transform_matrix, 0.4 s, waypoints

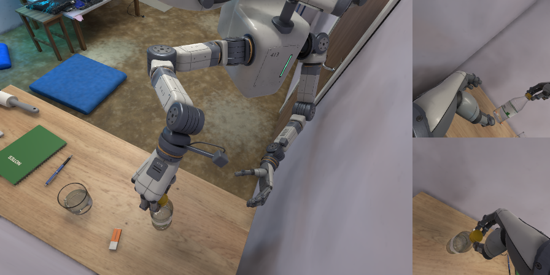R 456 -535 257, -1 -1 -100, 61 -80 0, 20, tips 14 24 123, 26 62 125, 6 57 125, -10 43 56, -22 41 51. L 456 -252 131, -1 -100 2, -100 1 -3, 85, tips 15 3 125, 21 -97 125, 4 -97 125, -12 -97 121, -28 -98 106. Camera 649 -569 792, -50 32 -80, 34 93 15
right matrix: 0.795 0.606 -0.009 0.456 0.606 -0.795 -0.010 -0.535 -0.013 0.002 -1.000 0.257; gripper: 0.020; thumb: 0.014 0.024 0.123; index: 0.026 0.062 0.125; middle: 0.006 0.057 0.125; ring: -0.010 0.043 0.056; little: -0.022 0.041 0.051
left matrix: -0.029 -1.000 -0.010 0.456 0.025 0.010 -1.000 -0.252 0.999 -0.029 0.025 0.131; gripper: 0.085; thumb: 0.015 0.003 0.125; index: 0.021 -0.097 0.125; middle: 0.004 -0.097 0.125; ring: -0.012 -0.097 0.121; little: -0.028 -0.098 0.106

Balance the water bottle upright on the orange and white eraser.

right matrix: 0.853 0.522 -0.001 0.457 0.522 -0.853 -0.012 -0.596 -0.007 0.010 -1.000 0.263; gripper: 0.006; thumb: 0.019 0.054 0.113; index: 0.021 0.042 0.117; middle: 0.006 0.048 0.120; ring: -0.010 0.043 0.055; little: -0.021 0.041 0.052
left matrix: -0.029 -1.000 -0.010 0.456 0.025 0.010 -1.000 -0.252 0.999 -0.030 0.025 0.131; gripper: 0.086; thumb: 0.015 0.004 0.125; index: 0.020 -0.097 0.125; ring: -0.012 -0.097 0.122; little: -0.027 -0.098 0.106
